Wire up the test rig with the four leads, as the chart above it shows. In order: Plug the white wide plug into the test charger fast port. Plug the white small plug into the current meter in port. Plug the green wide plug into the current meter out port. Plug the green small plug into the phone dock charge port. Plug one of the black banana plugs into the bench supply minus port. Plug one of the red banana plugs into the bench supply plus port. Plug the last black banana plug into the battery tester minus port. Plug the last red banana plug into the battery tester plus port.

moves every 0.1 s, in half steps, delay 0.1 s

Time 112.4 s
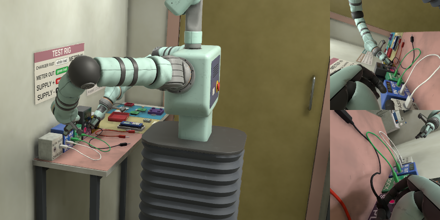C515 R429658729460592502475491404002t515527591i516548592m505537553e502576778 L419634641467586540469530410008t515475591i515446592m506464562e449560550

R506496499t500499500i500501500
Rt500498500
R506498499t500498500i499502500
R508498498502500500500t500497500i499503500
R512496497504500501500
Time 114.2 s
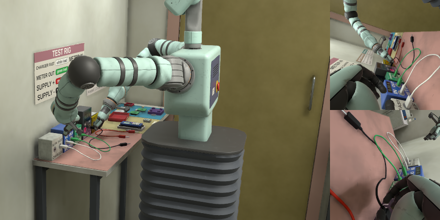C515 R433658728459591511475500403006t514526590i515553592m505537562e497566776 L419634641467586540469530410008t515475591i515446592m506464562e450560550

hold
hold
Rt500504500i500495500
R502498500
Ri500495500
Rt500503500
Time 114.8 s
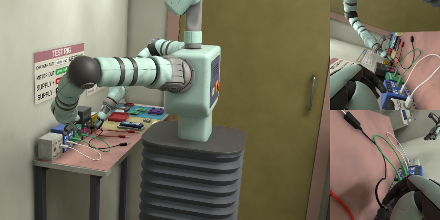C515 R433658728459591511475500403001t514529590i515549592m505537562e497566776 L419634641467586540469530410008t515475591i515446592m506464562e450560550

hold
Rt500498500
Rt501502498i501495498m500500499
Rt501507496i502491495m500500497
Rt501511495i502489494
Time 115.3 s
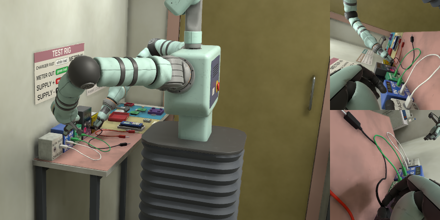C515 R433658728459591511475500403000t515530590i516546591m505537561e497566776 L419634641467586540469530410008t515475591i515446592m506464562e450560550

Rt501507497i502492496m500500497
Ri500493497m500500497
Rt500505498i499495498
R500496500t500502499i497498499m500500497
R496496501i500498499
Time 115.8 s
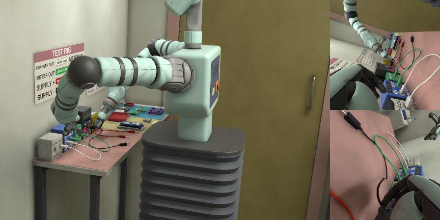C515 R433658728459591511475500403000t515531590i516544591m505537557e497566776 L419634641467586540469530410008t515475591i515446592m506464562e450560550

R494498501m500500499
R492498502t500502500m500500501
R493498504i500499500m500500502
R493498504t499501500m500500503
R491498504
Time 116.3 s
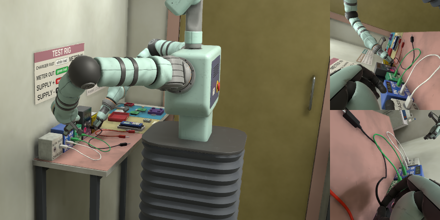C515 R432658728459591511475500403000t516530590i516545592m505537557e497567776 L419634641467586540469530410008t515475591i515446592m506464562e449560550

R490498502m500500502
R488500503m500500502
R488500503t499501500
R487498505m500500502
R485500506
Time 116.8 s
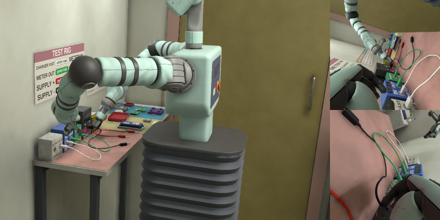C515 R431658729460591510475500403000t516529590i516545591m506536560e497568776 L420634641467586540469530410008t515475591i515446592m506464562e449560550

hold
Rt499502500
Rt499503500i500498500m500500499
Rt499503499m500500498
R486498503
Rm500500498
hold
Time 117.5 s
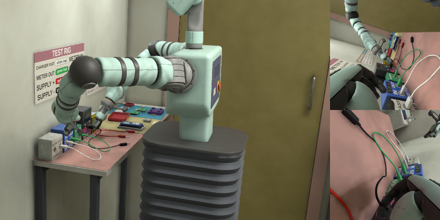C515 R431658728460591510475500403000t516529590i516544591m506536559e497568776 L420634641467586540469530410008t515475591i515446592m506464562e449560550

R493498504i500499500
R502498500t499500500i500503500m500500501
R506498499t499497501i499507501m500500502
R506498499t499496501i499509501m500501503
R508490498m500500503
R512476497t498497500
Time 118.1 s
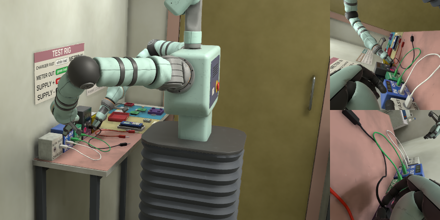C515 R431658728459591511475500403004t515527590i515551592m506537560e497566776 L419634641467586539469530410008t515475591i515446592m506464562e449560550

R517460496500502500500t499499500
R523442492500506500500
R525446492500516500500
R519470495500528500500
R516488500500534498500
